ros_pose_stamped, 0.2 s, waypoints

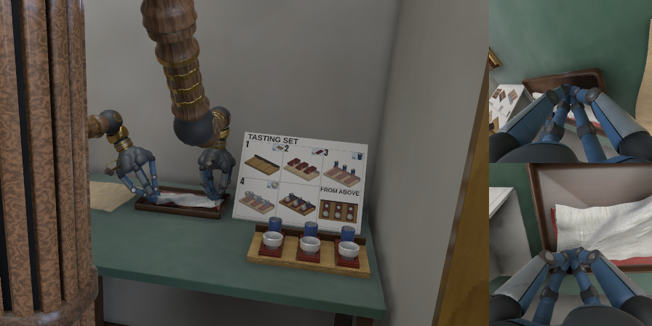R 753 -226 28, 0 0 -100, 71 70 0, 0, tips 0 -8 179, 11 0 180, 0 7 181, -11 0 180. L 629 -38 49, 1 -53 -85, -42 77 -49, 0, tips 0 9 181, 11 2 183, -1 -9 184, -10 0 184. Base. Camera -776 -558 617, 95 14 -28, 17 -98 6
right_pose: {position: {x: 0.7532, y: -0.2258, z: 0.0283}, orientation: {x: -0.385, y: -0.923, z: -0.001, w: 0.000}}
right_gripper: {position: 0.0000}
right_thumb: {thumb_x: 0.0000, thumb_y: -0.0080, thumb_z: 0.1793}
right_index: {index_x: 0.0106, index_y: -0.0002, index_z: 0.1803}
right_middle: {middle_x: -0.0001, middle_y: 0.0073, middle_z: 0.1807}
right_ring: {ring_x: -0.0107, ring_y: -0.0005, ring_z: 0.1802}
left_pose: {position: {x: 0.6291, y: -0.0377, z: 0.0489}, orientation: {x: 0.208, y: -0.938, z: 0.272, w: 0.057}}
left_gripper: {position: 0.0000}
left_thumb: {thumb_x: 0.0000, thumb_y: 0.0093, thumb_z: 0.1805}
left_index: {index_x: 0.0110, index_y: 0.0024, index_z: 0.1832}
left_middle: {middle_x: -0.0010, middle_y: -0.0095, middle_z: 0.1835}
left_ring: {ring_x: -0.0098, ring_y: 0.0005, ring_z: 0.1836}
base: {forward: 0.0000, left: 0.0000, turn_left: 0.000}

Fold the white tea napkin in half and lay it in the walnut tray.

right_pose: {position: {x: 0.7528, y: -0.2260, z: 0.0263}, orientation: {x: -0.385, y: -0.923, z: 0.000, w: 0.001}}
right_thumb: {thumb_x: 0.0000, thumb_y: 0.0217, thumb_z: 0.1585}
right_index: {index_x: -0.0319, index_y: 0.0001, index_z: 0.1455}
right_middle: {middle_x: -0.0002, middle_y: -0.0355, middle_z: 0.1465}
right_ring: {ring_x: 0.0315, ring_y: -0.0001, ring_z: 0.1464}
left_pose: {position: {x: 0.6265, y: -0.0382, z: 0.0449}, orientation: {x: 0.242, y: -0.933, z: 0.259, w: 0.064}}
left_thumb: {thumb_x: 0.0000, thumb_y: -0.0218, thumb_z: 0.1586}
left_index: {index_x: -0.0378, index_y: -0.0002, index_z: 0.1458}
left_middle: {middle_x: 0.0001, middle_y: 0.0419, middle_z: 0.1444}
left_ring: {ring_x: 0.0425, ring_y: -0.0003, ring_z: 0.1450}
base: {forward: -0.0001, left: 0.0000, turn_left: 0.000}
